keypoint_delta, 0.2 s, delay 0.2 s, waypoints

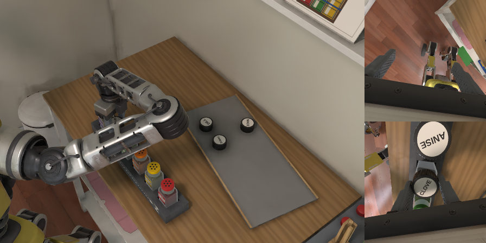R -214 1037 937, 0 100 0, 55 0 83, 47. L -662 804 1087, 0 100 0, 95 0 -31, 110. Base. Camera 1973, 0 74 67, 100 0 0

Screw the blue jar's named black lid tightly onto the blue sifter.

R501500500493501494505501507 L500500500 B500500500
